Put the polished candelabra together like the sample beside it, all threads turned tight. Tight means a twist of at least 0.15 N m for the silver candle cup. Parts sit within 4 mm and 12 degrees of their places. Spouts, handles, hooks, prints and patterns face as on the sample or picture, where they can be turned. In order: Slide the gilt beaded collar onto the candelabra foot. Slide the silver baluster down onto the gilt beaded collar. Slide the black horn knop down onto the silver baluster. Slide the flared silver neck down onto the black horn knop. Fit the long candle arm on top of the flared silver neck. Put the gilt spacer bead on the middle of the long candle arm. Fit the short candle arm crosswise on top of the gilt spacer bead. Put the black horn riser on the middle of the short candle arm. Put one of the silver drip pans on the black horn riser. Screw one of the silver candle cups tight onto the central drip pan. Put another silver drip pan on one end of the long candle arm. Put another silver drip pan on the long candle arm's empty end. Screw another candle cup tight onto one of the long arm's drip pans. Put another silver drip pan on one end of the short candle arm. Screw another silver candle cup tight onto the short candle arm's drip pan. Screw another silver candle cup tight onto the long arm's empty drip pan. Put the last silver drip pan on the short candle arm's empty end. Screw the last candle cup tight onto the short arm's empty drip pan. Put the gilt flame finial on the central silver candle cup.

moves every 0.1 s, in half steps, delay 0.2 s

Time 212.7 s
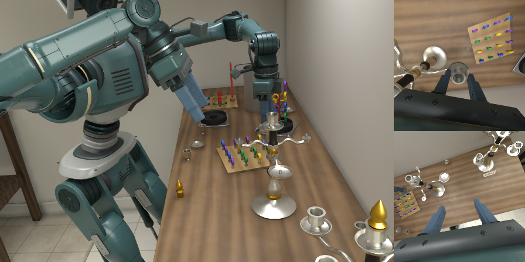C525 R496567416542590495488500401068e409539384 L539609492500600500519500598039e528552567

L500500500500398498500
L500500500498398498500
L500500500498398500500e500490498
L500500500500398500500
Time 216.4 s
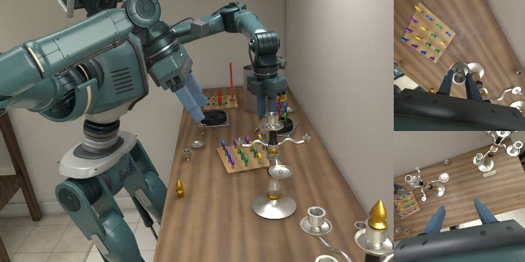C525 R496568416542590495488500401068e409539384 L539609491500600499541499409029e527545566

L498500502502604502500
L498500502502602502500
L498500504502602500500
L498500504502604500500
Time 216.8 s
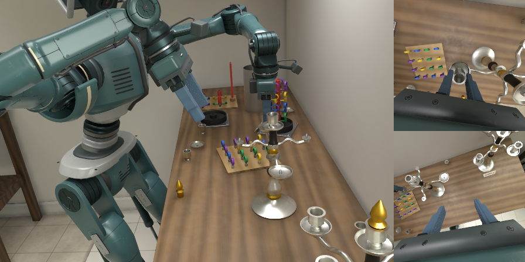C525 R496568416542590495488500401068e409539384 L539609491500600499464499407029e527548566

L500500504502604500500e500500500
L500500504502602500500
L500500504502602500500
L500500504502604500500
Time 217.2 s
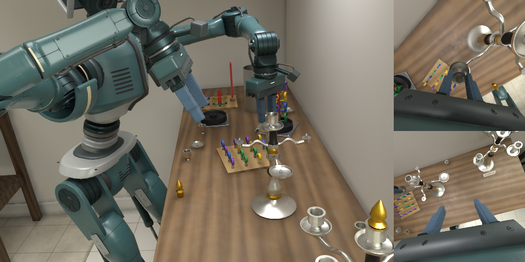C525 R496568416542590495488500401068e409539384 L539609491500600499409500459029e527549567

L500500504502604500500
L500500504502602500500
L502500504502602500500
L502500504502604500500
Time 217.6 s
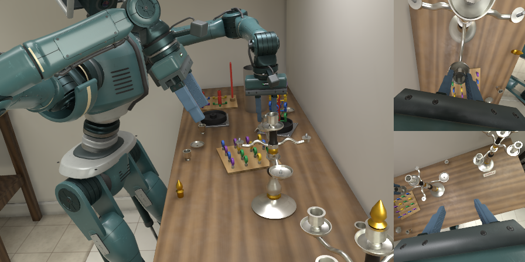C525 R496568416542590495488500401068e409539384 L539609491500600499406500535029e528551567

L502500504502604500500
L502500504502602500500
L502500504502602500500e500498500
L502500504502604500500
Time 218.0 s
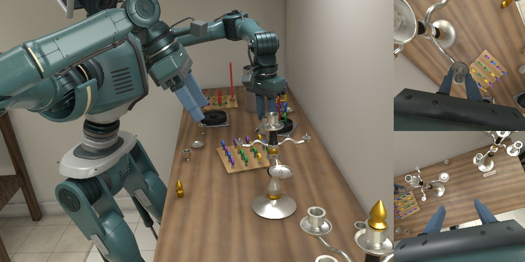C525 R496568416542590495488500401068e409539384 L539609491500600499458501591029e528552567

L502500504502604500500
L502500502502604500500
L502500502502602500500
L502500502502602500500
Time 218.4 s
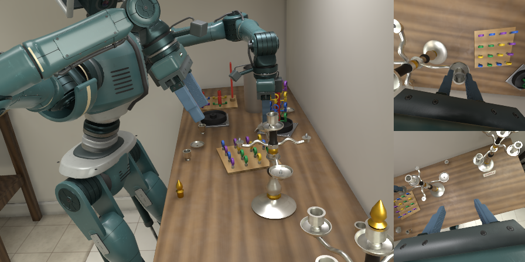C525 R496568416542590495488500401068e409538384 L539609491500600499535501594029e528553567

L502500502502602500500
L502500502502578500500
L502498502502538498500
hold
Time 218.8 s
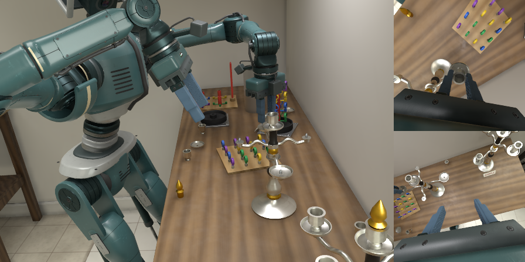C525 R496568416542590495488500401068e409538384 L539609492499600499590501544029e528554567

hold
L502498502502498498510
hold
L500500500
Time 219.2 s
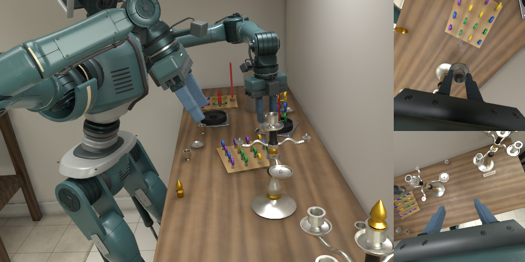C525 R496568416542590495488500401068e409538384 L539609492499600499594501535030e528554567

L500500498500500500500
L500500498500492500500
L500500500500456500500
L500500500500418500500e498490504
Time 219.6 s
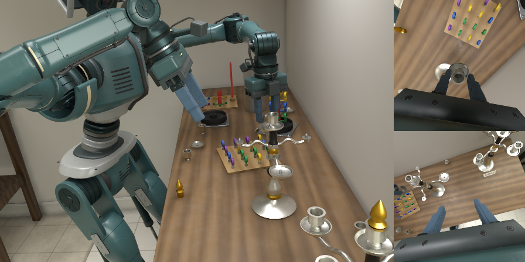C525 R496568416542590495488500401068e409538384 L539608492500600500593500536039e528554567

L500500500500402498500
L500500500500398498500
L498500500498398500500
L500500500498398500500
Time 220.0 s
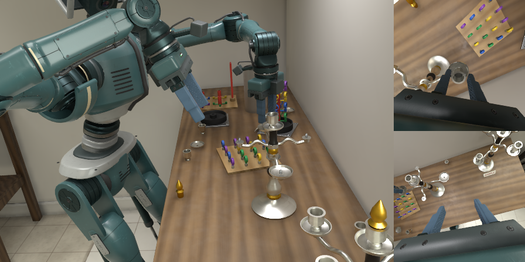C525 R496568416542590495488500401068e409539384 L539609492500600500556500583039e528553566

L500500500500398500500
L500500500500398500500
L500500500500398498500e500490498
L500500500500398498500
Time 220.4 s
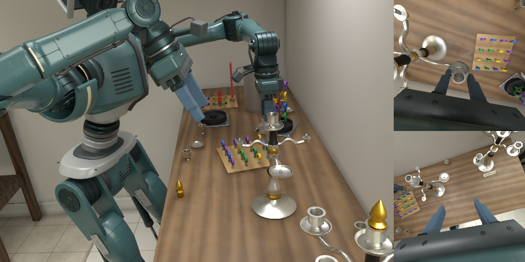C525 R496568416542590495488500401068e409539384 L539609492500600500481500598039e528552567

L500500500500398500500
L500502500500398500500
L500500500500398498500e498490500
L500500500500398498500
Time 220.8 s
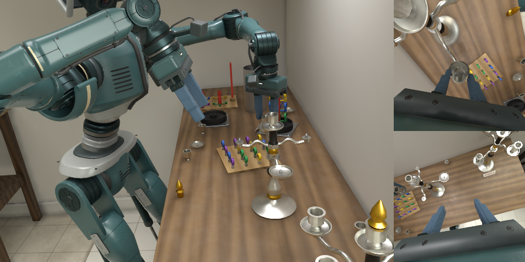C525 R496568416542590495488500401068e409538384 L539609492500600500417500556039e528551566

L500498500498398500500
L500498500498398500500
L500500500500398500500
L500500500500398500500e498488500
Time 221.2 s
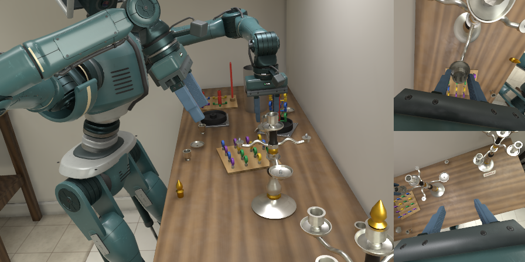C525 R496568416542590495488500401068e409539384 L539608492500600500402500481039e527549567

L500500500500398498500
L500500500500398498500
L500500500500400500500
L500500500500398500500
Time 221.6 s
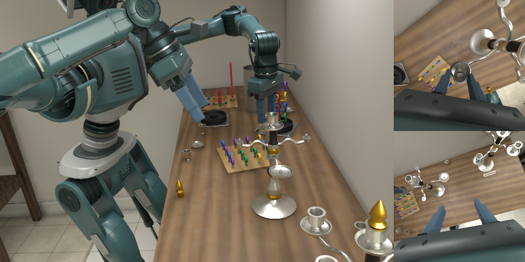C525 R496568416542590495488500401068e409539384 L539609492500600500444500417039e527547566

L500500500500398500500
L500500500500398500500
L500500500500398498500e498486496
L500500500500404498500
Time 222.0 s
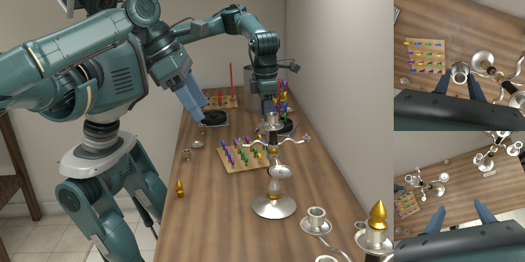C525 R496568416542590495488500401068e409539384 L539609492500600500518500402039e527546566

L500500500500442500500
L500500500500482500500
hold
L500500500500500500500
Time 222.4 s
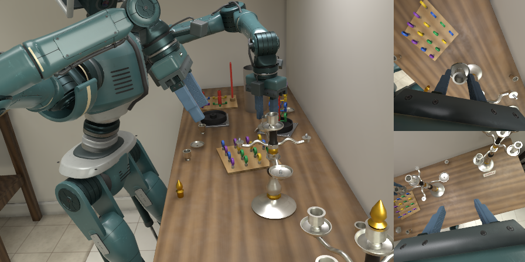C525 R496568416542590495488500401068e409538384 L539609492500600500567500426039e527544566

L500500500500500500461
hold
hold
hold
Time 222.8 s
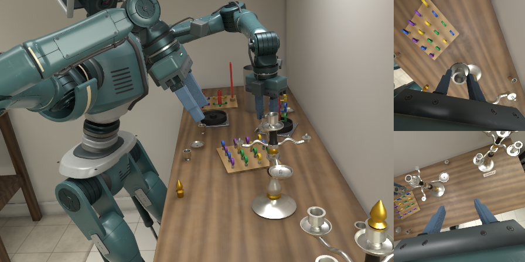C525 R496568416542590495488500401068e409538384 L539609492500600500567500426030e527544566

hold
hold
L498500500500508500500
L498500500500544502500
L498500500500582502500
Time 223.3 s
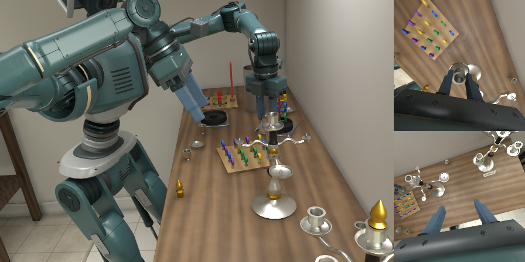C525 R496568416542590495488500401068e409538384 L539609492500600500566500424029e527544566

L498500500500598502500
L498500502502602502500
L498500502502602500500
L498500502502602500500e500502500
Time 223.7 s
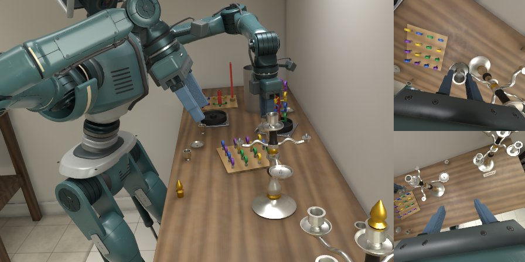C525 R496568416542590495488500401068e409538384 L539609491500600499502499400029e527547566

L498500502502604502500
L498500504502604502500
L498500504502602500500
L500500504502602500500
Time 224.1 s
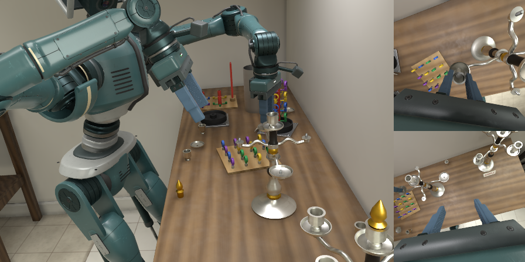C525 R496568416542590495488500401068e409539384 L539609491500600499431499428029e527548566

L500500504502602500500
L500500504502602500500
L500500504502602500500
L500500504502604500500e500498500
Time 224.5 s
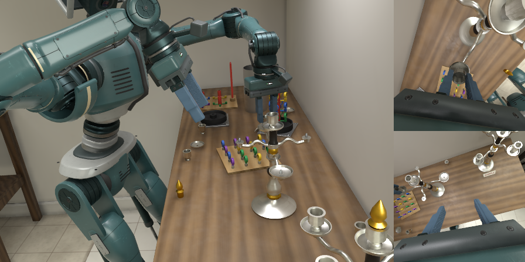C525 R496568416542590495488500401068e409539384 L539609491500600499400500497029e528550567

L502500504502604500500
L502500504502602500500
L502500504502602500500
L502500504502602500500
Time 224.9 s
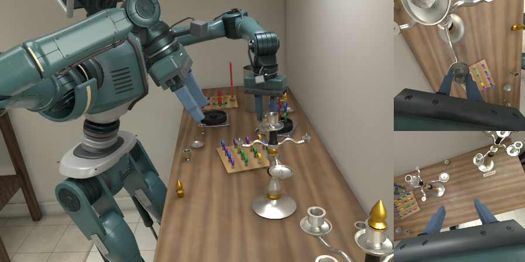C525 R496568416542590495488500401068e409538384 L539609491500600500427500569029e528551566

L502500504502602500500
L504498504502602502500
L504498504502602502500
L502498502502602500500
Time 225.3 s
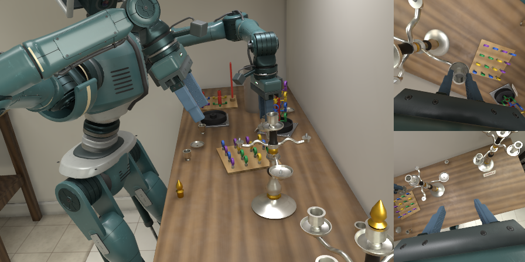C525 R496568416542590495488500401068e409538384 L539609491500600499497501600029e528553567

L502498502502602500500
L502498502502602500500e500496496
L502498502502602500500
L502498500500594500500
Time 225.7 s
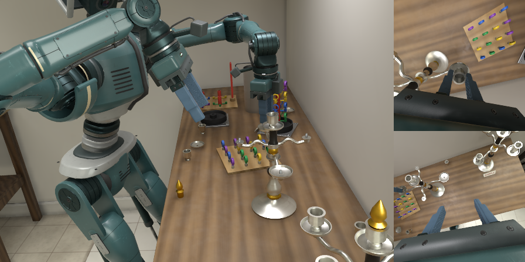C525 R496568416542590495488500401068e409538384 L539609492499600499568501573029e528553567

L502498500500558500500
L502498500500520500500
hold
hold
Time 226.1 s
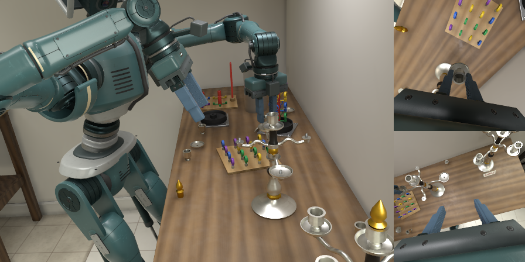C525 R496568416542590495488500401068e409538384 L539609492499600500593501536029e528554567

L500498500500500498511
hold
hold
hold
L500502500500476500500
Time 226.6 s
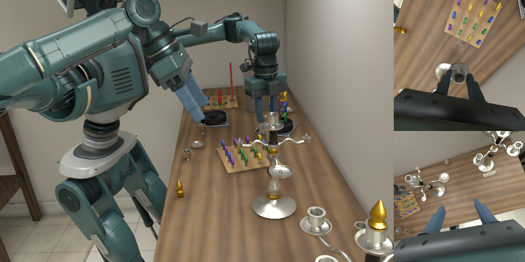C525 R496568416542590495488500401068e409538384 L539608492500600500594500535040e528554567

L500502500500436500500
L500500500500408500500
L500500500500398500500
L500500500500398500500e500492498
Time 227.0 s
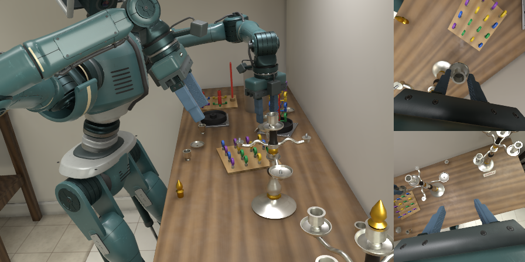C525 R496568416542590495488500401068e409539384 L539609492500600500577500563040e528554567

L500500500500398500500
L500500500500398500500
L500502500500398498500
L500500500498398498500
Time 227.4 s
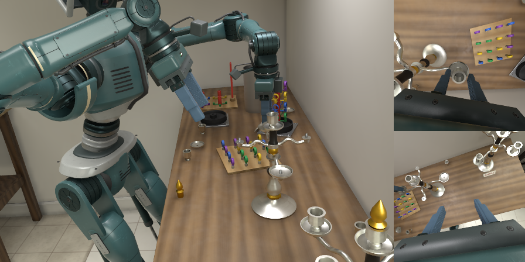C525 R496568416542590495488500401068e409538384 L539608492500600500510500599040e528552566

L500500500498398500500e498490504
L500500500500398500500
L500498500500398500500
L500498500500398498500
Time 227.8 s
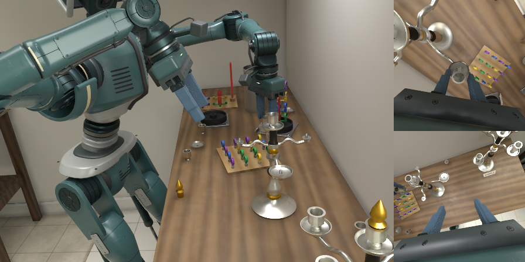C525 R496568416542590495488500401068e409539384 L539609492500600500437500578040e528551567

L500500500500398498500
L500500500500400500500
L500500500500398500500
L500500500500398498500e498488500
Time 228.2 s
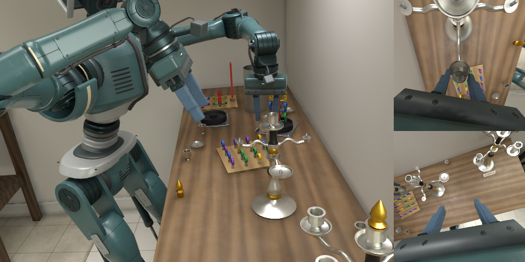C525 R496568416542590495488500401068e409538384 L539609492500600500401500511040e528550566

L500500500500398498500
L500500500498398500500
L500500500498398500500
L500500500500398500500
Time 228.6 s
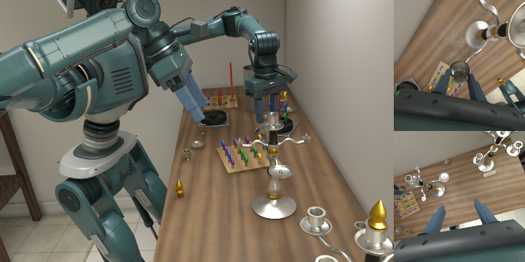C525 R496568416542590495488500401068e409539384 L539609492500600500422500438040e527548567

L500500500500398500500e498486496
L500500500500398498500
L500500500500398498500
L500500500500398500500
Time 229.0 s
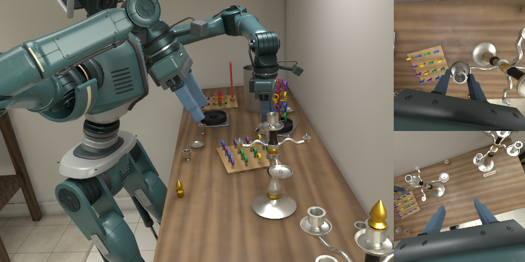C525 R496568416542590495488500401068e409539384 L539609492500600500488500401040e527546566

L500500500500400500500
L500500500500422500500
L498500500500462500500
hold
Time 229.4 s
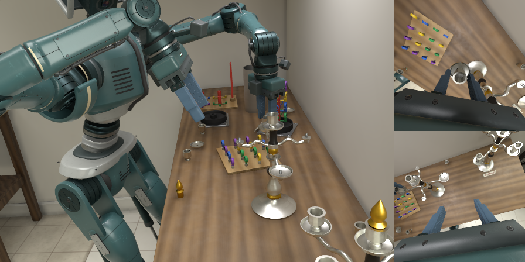C525 R496568416542590495488500401068e409539384 L539609492500600500559500420040e527545566

hold
hold
L500500500500502500460
hold
L500500500500500500500
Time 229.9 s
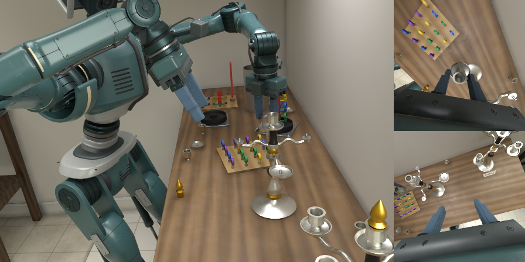C525 R496568416542590495488500401068e409539384 L539609492500600500567500425040e527545566

hold
hold
hold
hold
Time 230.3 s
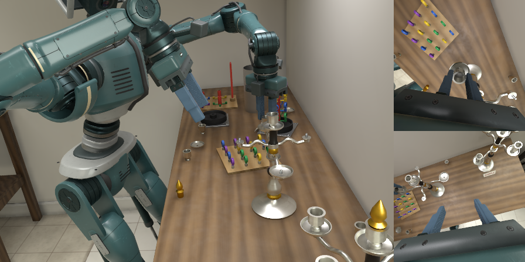C525 R496568416542590495488500401068e409539384 L539609492500600500566500425029e527545566

hold
L500500500500524500500
L500500500500568500500
L500500500500598502500
L500500500500606502500e500502502
L500500502502608500500
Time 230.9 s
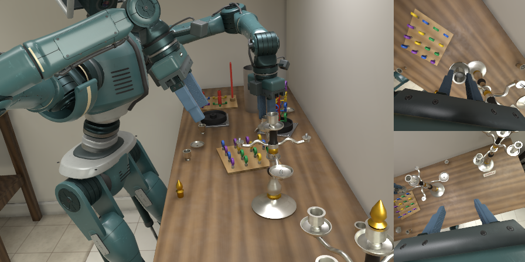C525 R496568416542590495488500401068e409539384 L539609492500600499528499404029e527546566

L500500502502606500500
L500500502502606500500
L500500502502608500500
L500500502502608500500
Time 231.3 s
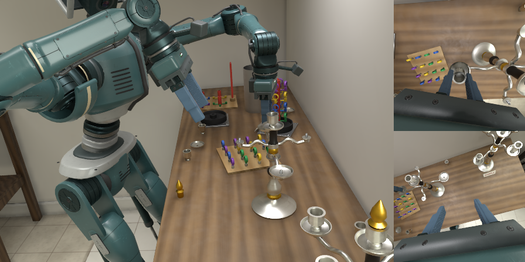C525 R496568416542590495488500401068e409539384 L539609491500600499449499414029e527547567

L500500502502606500500
L500498502502606500500
L500498502502608500500
L500498502502608500500
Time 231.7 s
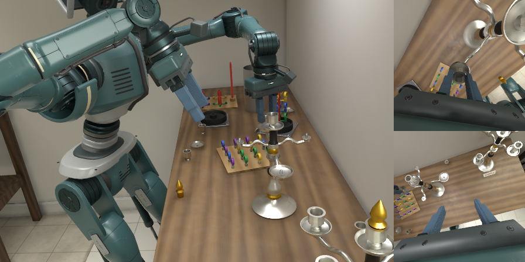C525 R496568416542590495488500401068e409539384 L539609491500600499402500479029e528550567

L500498502502606500500e500500500
L500498502500608500500
L500498502500608502500
L502498502502608502500
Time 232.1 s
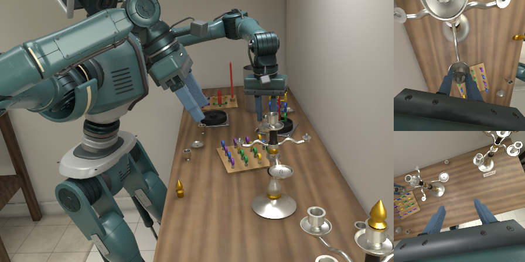C525 R496568416542590495488500401068e409538384 L539609491500600499418500557029e528551567

L502498502502608500500
L502498502502582500500
L502498502502538500500
L500498502502510500500
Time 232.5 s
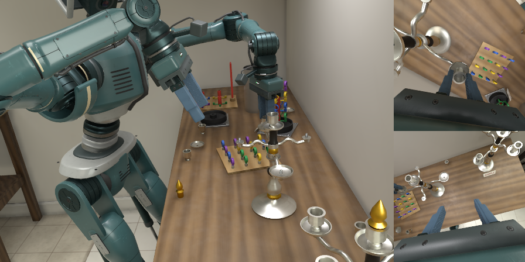C525 R496568416542590495488500401068e409539384 L539609492500600499479501598029e528553567

hold
hold
L502498502502528500500
L502498502502556500500
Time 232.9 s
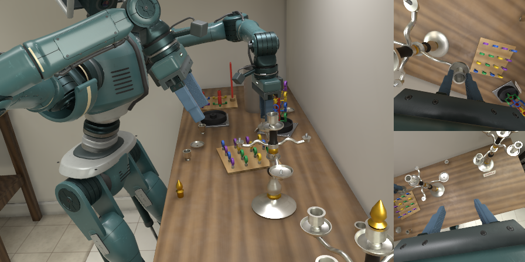C525 R496568416542590495488500401068e409539384 L539609492500600499484501599029e528553567

L502498502502566500500e500494496
L500498502502564500500
L500498502502542500500
hold
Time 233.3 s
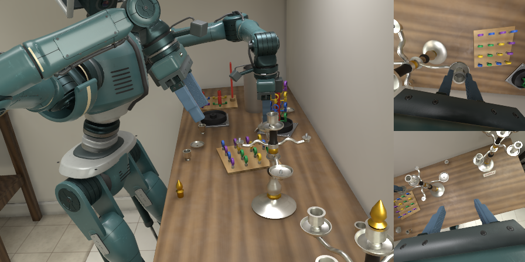C525 R496568416542590495488500401068e409538384 L539609492500600500528500596029e528553567

hold
L500498500500502500516
hold
hold
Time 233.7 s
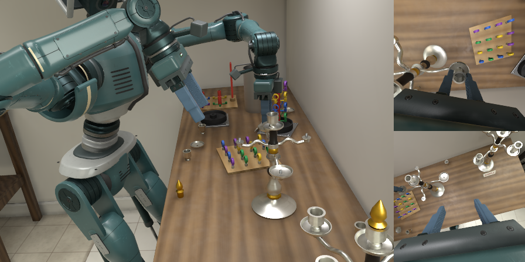C525 R496568416542590495488500401068e409538384 L539609492500600500534500594033e528553567

L500500500
hold
hold
L488478507500502502532
L475460517
